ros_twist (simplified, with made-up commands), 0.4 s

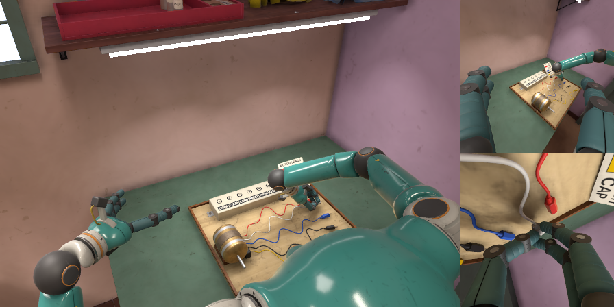R 519 -356 50, -4 -73 -68, 87 -35 33, 0, tips 0 -5 143, 12 11 148, -12 -1 142. L 377 277 412, 61 -77 -16, -76 -63 14, 126, tips 0 75 145, 12 -74 147, -12 -74 147. Base. Camera -230 357 951, 74 -36 -57, -44 -90 0

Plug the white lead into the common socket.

right_twist: {linear: {x: 0.009, y: 0.024, z: 0.063}, angular: {x: 0.58, y: -0.13, z: -0.02}}
right_gripper: {position: 0.000}
right_thumb: {thumb_x: 0.000, thumb_y: 0.000, thumb_z: 0.000}
right_index: {index_x: 0.000, index_y: 0.000, index_z: 0.000}
right_middle: {middle_x: 0.000, middle_y: 0.000, middle_z: 0.000}
left_twist: {linear: {x: 0.000, y: 0.000, z: 0.000}, angular: {x: 0.00, y: 0.00, z: 0.00}}
left_gripper: {position: 0.126}
left_thumb: {thumb_x: 0.000, thumb_y: 0.000, thumb_z: 0.000}
left_index: {index_x: 0.000, index_y: 0.000, index_z: 0.000}
left_middle: {middle_x: 0.000, middle_y: 0.000, middle_z: 0.000}
cmd_vel: {linear: {x: 0.000, y: 0.000}, angular: {z: 0.000}}
